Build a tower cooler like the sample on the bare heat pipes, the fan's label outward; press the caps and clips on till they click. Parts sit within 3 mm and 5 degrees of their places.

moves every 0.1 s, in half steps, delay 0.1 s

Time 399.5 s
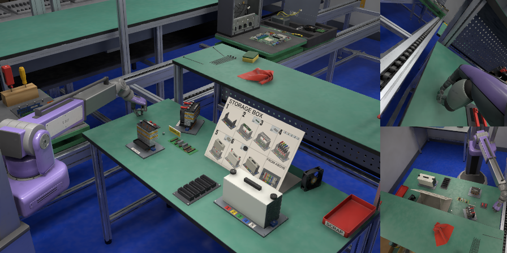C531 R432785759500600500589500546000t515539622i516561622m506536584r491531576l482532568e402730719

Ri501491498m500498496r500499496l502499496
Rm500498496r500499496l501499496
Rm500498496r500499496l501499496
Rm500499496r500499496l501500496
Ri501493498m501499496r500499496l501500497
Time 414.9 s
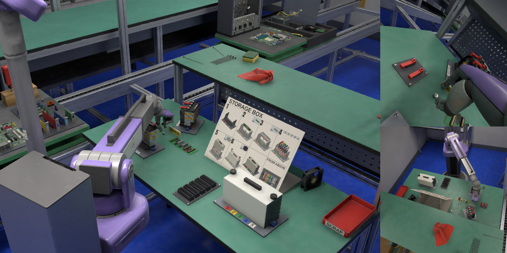C531 R467779711500600500554500584008t515529622i515567623m506536586r491531579l482532571e453725661

R502524500
R501520498
R501516498
hold
hold
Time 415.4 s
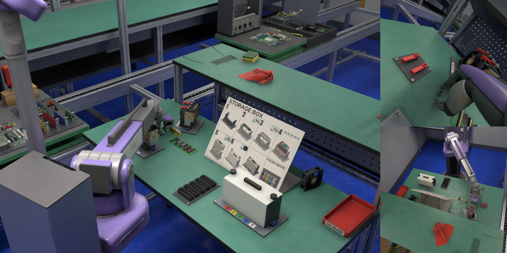C531 R468785711499600500554500584008t515529622i515567623m506536586r491531579l482532571e453730661

hold
Rt500503500i501496499
Rt500505500i501495499
Ri500498500
Rt500505500i499502501
Rt500505500i500502500
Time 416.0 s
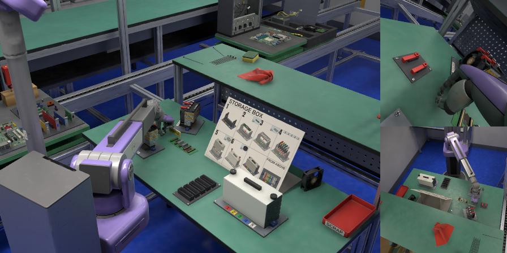C531 R468785711499600500554500584003t515532622i516563622m506536586r491531579l482532571e453730661

Rt500505500i500498500
Rt500505500i500498500
Rt500506499i500500501
Ri500498500
Rt500505499i501495499
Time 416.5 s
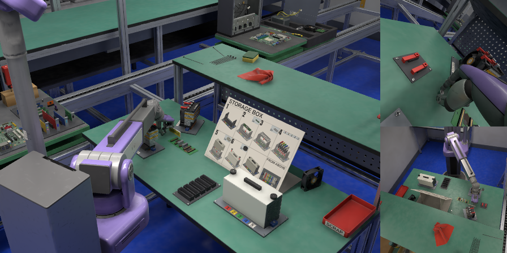C531 R468785711499600500554500584000t515537622i516563622m506536586r491531579l482532571e453730661

Rt500500499i500499500
Rt500505498i500497499r500500498l500500499
Rt501509496i501492498m500498496r500499496l501499496
Rr500499496l502499496
Rm500498496r500499496l502499496
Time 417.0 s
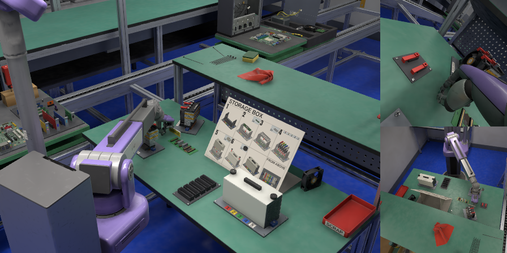C531 R468785711499600500554500584000t515539621i516561622m506535585r492531576l482532568e453730661

R500498498m500498496r500499496l502500496
Rm500498496r500499496l501499496
Rm500499496r500499496l501499496
Rm500499496r500499496l500499496
Rm500499496r500498500
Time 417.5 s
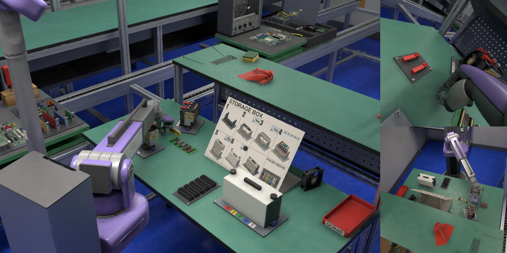C531 R467785711499600500554500584000t515539621i516561622m506533578r492529570l483530560e453730661

Rr500498499
hold
Rr500499500
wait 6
R501492498
R501484498
R501476498
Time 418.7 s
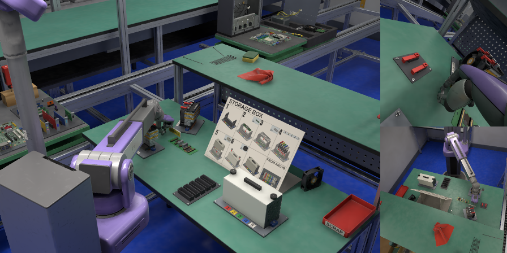C531 R468784711499600500554500584000t515539621i516561622m506533577r492527571l484530559e453729661

R501472498
R501472498
R500478498
R500486498
hold
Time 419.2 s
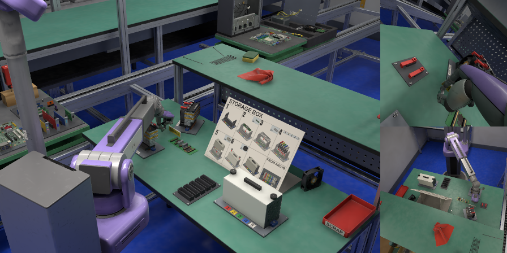C531 R467779711499600500554500584000t515539621i516561622m506533577r492527571l484530559e453724661

R501496498
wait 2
R499472496
R498446492500502500500
R493424481500504500500
R486416469500506500500
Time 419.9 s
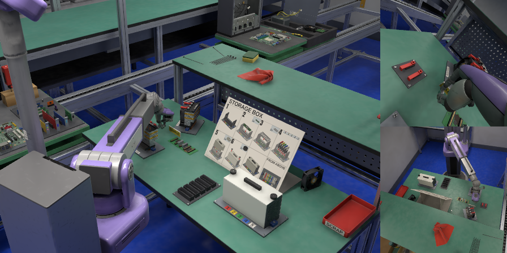C531 R467772711499600500554500584000t515539621i516561622m506533577r492527571l484530559e452717660

R476412453500510500500
R468418440500514500500
R463426429500516500500
R461438421498518500500
R458450416498518500500
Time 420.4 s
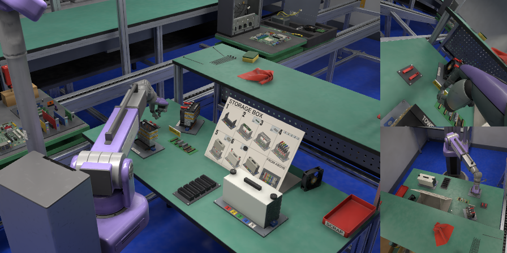C531 R460753697499600501563500578000t515539621i516561622m506533577r492527570l484530559e442700646

R458464418498518500500
R464488431500516500500
R472510445500514500500
R483524465
R494524483
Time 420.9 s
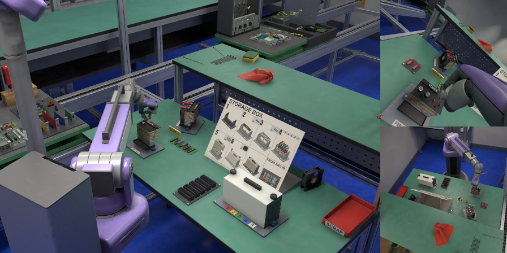C531 R451748682499600501573500569000t515539621i516561622m506533577r492527570l484530559e434698634

R499516494
hold
hold
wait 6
R502502501500502500500
R503508503
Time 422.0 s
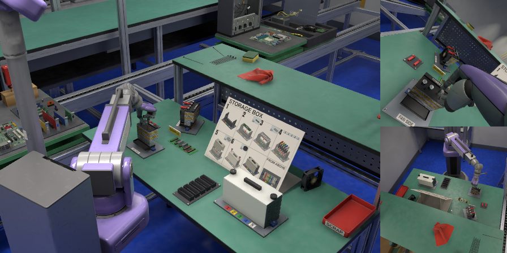C531 R450752680499600500573500568000t515539621i516561622m506533577r492527570l484530559e433701633

R503510503
R502508500
R501506498
R501506498
R501506498
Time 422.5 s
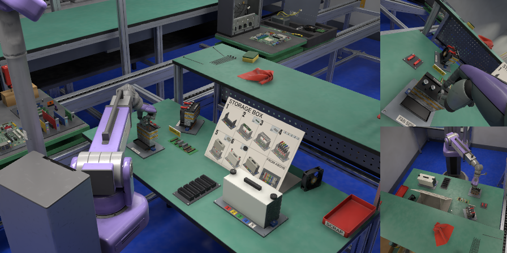C531 R450754680499600500574500568000t515539621i516561622m506533577r492527570l484530559e433703633

R501506498
hold
hold
hold
Rt500504498i500496499r500500501
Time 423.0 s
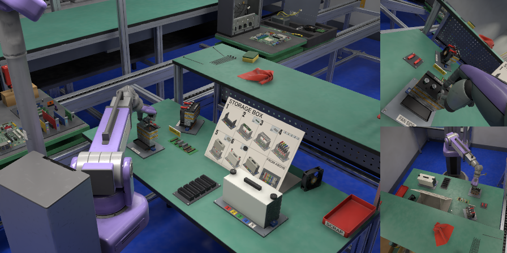C531 R450755680499600500574500567000t515539621i516561622m506533577r492527570l484530559e433704633

Rt500501500i500501500r500500501
Rt500499500r500500499
Rr500500499
Rt500499500i500501500
Rt500499500
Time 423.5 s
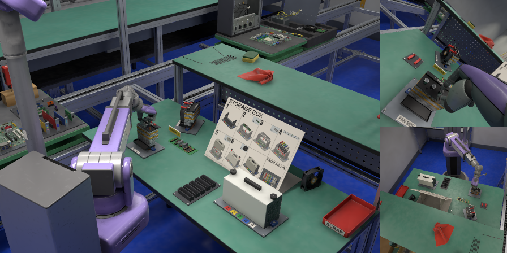C531 R450755680499600500574500567000t515537621i516563622m506533577r492527570l484530559e433704633

Rt501495500i500505501
Rt501496500
Rt500494500i500505500m500501503r500502503l500500505
Rt499493500i499503500m500502507r500503505l499501507
Ri499503500m500502507l499501507
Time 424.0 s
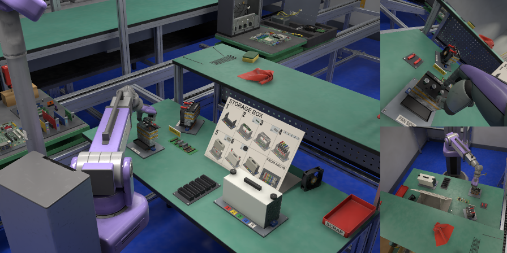C531 R450755680499600500574500568006t515530621i516568623m506534580r492529573l483530563e433704633

Ri499503500m500501503l500500503
Ri499504500m500501501l500501502
hold
Ri499504500
Ri499505501
hold
R502496500t501501501m500501503r499501502l500501504
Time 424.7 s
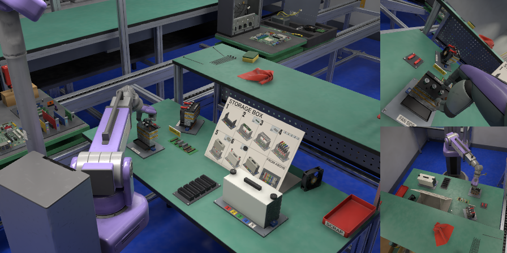C531 R450755680499600500574500568010t515527621i515568622m507535584r492530576l483532567e433704633

R502476500t500502501i500501500
R504452499t500501500i500498500
R515438500498498500500t500505498i501491499m500499499r500500498l500500499
R533444506497498497500t501508497i501489498m500498496r501499496l501499496
R563478513494496493500t500500501i500499500m500500501r500500499l500500501
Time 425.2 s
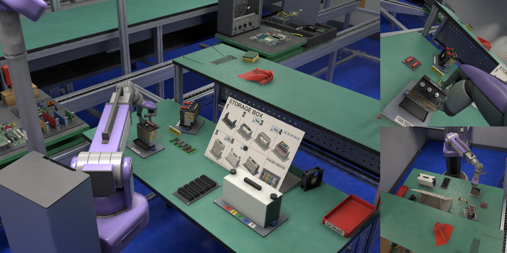C531 R451748680499600500573501568007t515529621i515566623m507536586r491531578l482532570e434697634

R589516518492492492500t500496502i500505501r500500501
R604540521489490490500i499506501r500501502
R604544521491490488500t500498500
R604542519491492488500
R606544518491492488500
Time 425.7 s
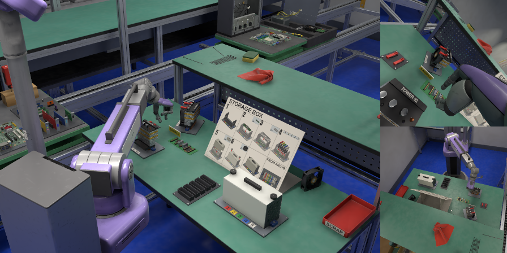C531 R475752685508599492568501573008t515529622i515566623m507536587r492532579l482532570e454702642

R604542521491492488500
R604542521493490487500
R604542519493490487500
R604544519493490487500
R604544521493492487500
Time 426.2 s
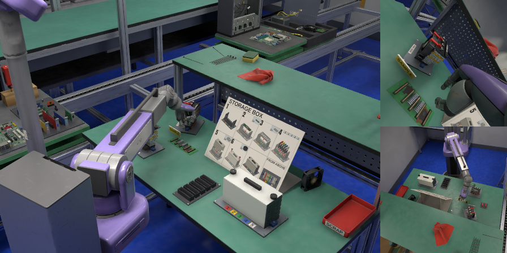C531 R502763690518597484562501578008t515529622i515566623m507536587r492532579l482532570e474712650

R604542519493492487500
R602542519493490487500
R600540518493490487500
R586536515495492489500
R569528513496494491500
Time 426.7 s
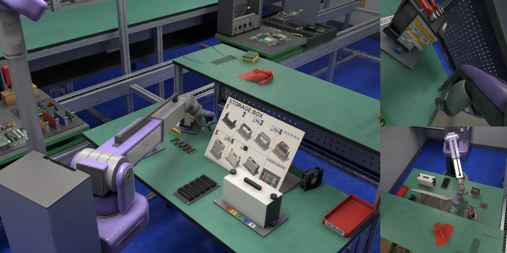C531 R526773694528594479557501582008t515529622i515566623m507536587r492532579l482532570e490721657

R550518508498496492500
R534512504499498494500
R516504500
hold
hold
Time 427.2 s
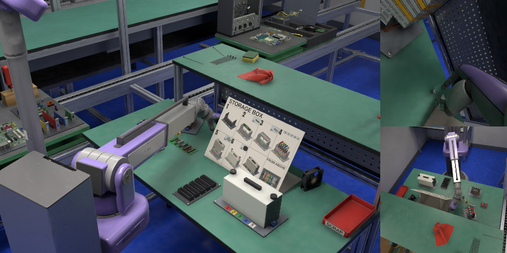C531 R538778696534591478554500584008t515528622i515566623m507536587r492532579l482532570e499726660

hold
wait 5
R502508501
R505520503
R505526503
R504524501
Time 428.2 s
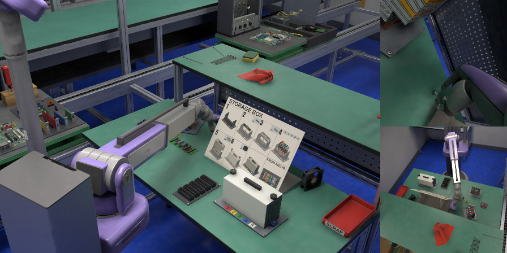C531 R539781697534591478554500584008t515529622i515566623m507536587r492532579l482532570e499728660

R502520500
R501516498
R500508498
hold
hold
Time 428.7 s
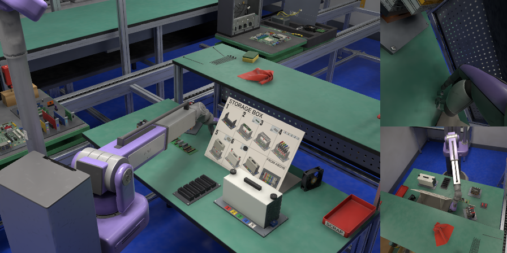C531 R539785698534591478554500584008t514529622i515566623m507536587r492532579l482532570e500733661

hold
Rt501503500i501496499
Rt501505500i501495499
Ri500498500
Rt500505500i499502501
Rt501505500i500502500
Rt501505500i501498500
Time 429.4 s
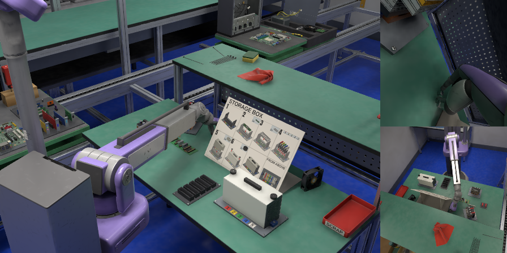C531 R539785698534591478554500584003t514532622i515564622m507536587r492532579l482532570e499732661

Rt501506500i500499500
Rt501506499
Rt501507499i500498500
Rt501506499i500496499
Ri501495499
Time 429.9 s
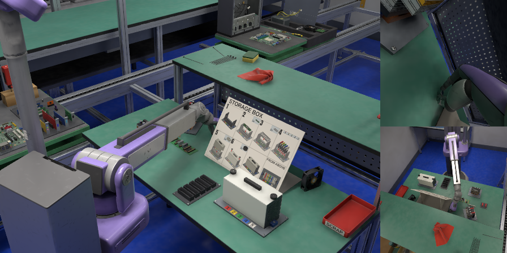C531 R539785698534591478554500584000t514537622i516562622m507536587r492532579l482532570e500732661

Rt501503499i500499500
Rt502508497i501495499m500499497r500499497l501500499
Rt502511495i501492498m500498496r500499496l501499496
Rt502510496m500498496r500499496l502499496
Rt502508497i501494499m500498496r500499496l502499496
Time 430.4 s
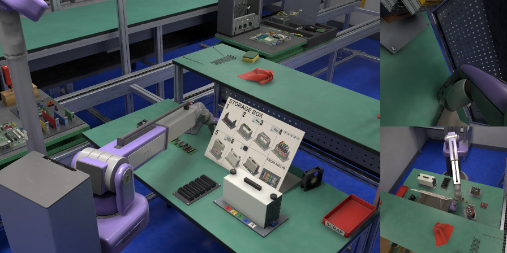C531 R539785698534591478554500584000t514538622i516560622m506535585r492531576l482531568e500732661

Rt501505498i500497499m500498496r500499496l501499496
Rt501504499m500498496r500499496
Rm500499496r500499496l500501499
Rr499498500
Rr499498500
hold
Rr500498499
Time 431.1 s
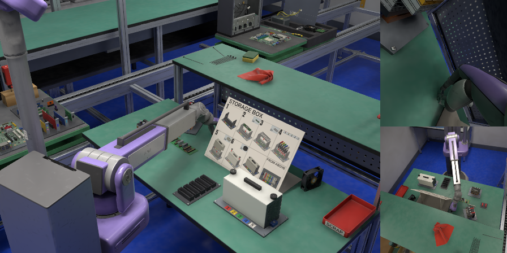C531 R539785698534591478554500584000t514538622i516561622m506534579r491528572l483531563e500733661

hold
Rr500499500
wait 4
R501492498
R501486498
R501476498
R500472498r500499501
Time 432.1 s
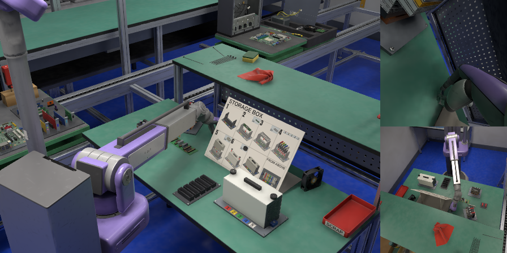C531 R539784698534591478554500584000t514537622i516561622m506534579r491526572l483531563e500732661

R500472498
R500476498
Rr500500501
hold
hold
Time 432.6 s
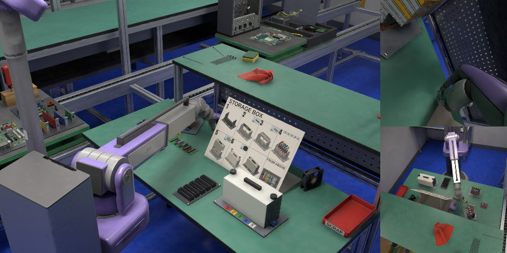C531 R539779698534591478554500584000t514537622i516561622m506534579r491526574l483531563e500727661

R482480492
R459464486500502500500
R435454479500506500500
R419456475500508500500
R406458472500508500500
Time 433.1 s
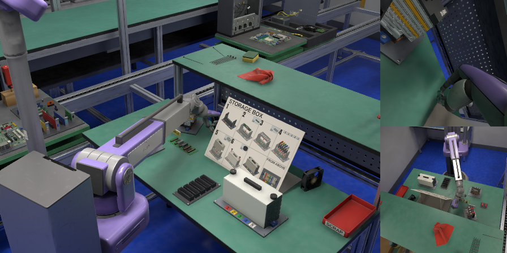C531 R527772695533591477557500582000t514537622i516561622m506534579r491526574l483531563e489720658

R402458471500508500500
R398458472500510500500
R393458469498510500500
R395458469498510500500
R395460469500510502500
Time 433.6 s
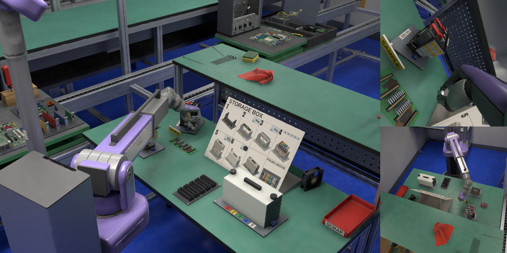C531 R504762689532591475562500578000t514537622i516561622m506534579r491526574l483531563e469713653

R393460469500510502500
R393460469499510502500
R398460470498510500500
R400464472498510500500
R404470473498510500500
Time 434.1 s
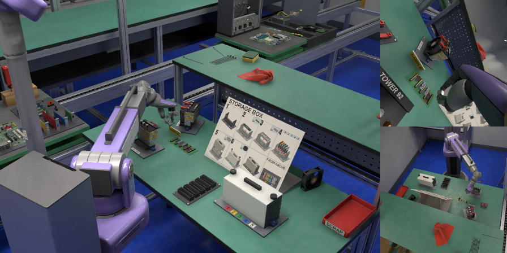C531 R477753682530591472569500573000t514537622i516561622m506534579r491526574l483531563e446705648

R411476475499508502500
R422486477500508502500
R433494480500506502500
R453506485498504500500
R473514492498502500500
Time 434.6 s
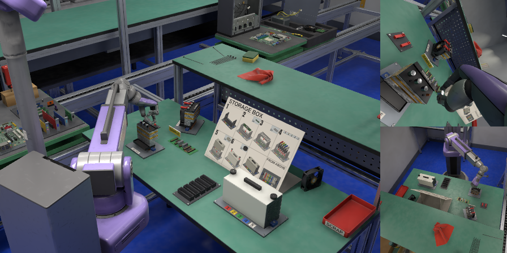C531 R456749676527592471573500568000t514537622i516561622m506534579r491526574l483531563e427701645

R489512497
hold
hold
hold
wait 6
R502504500500502500500
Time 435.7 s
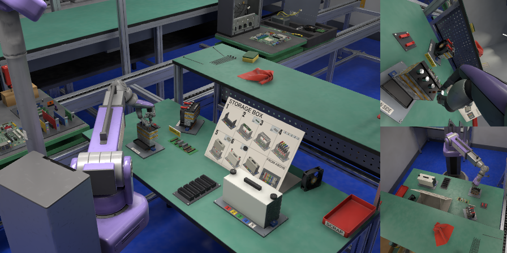C531 R454751676527591470574501568000t514537622i516561622m506534579r491526574l483531563e424703645

R502510501
R502512501
R502510500
R500506498
R500506498
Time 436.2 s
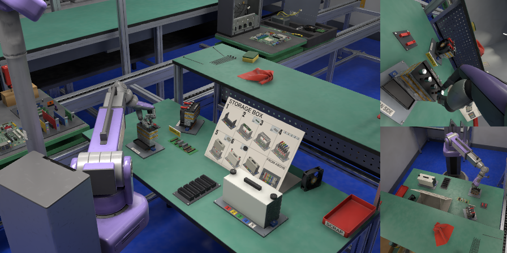C531 R454754676527591469574501567000t514538622i516561622m506534579r491526574l483531563e424705645

R500506500
R502506500
hold
hold
hold
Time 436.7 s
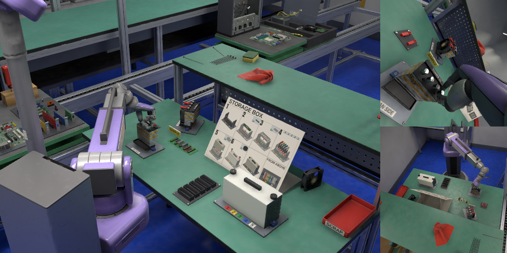C531 R454755677527591469574501567000t514537622i516561622m506534579r491526574l483531563e424706646

Rt500502500i500498500
Rt500499500i500499500
Ri500501500
hold
Rt500499499i500502500
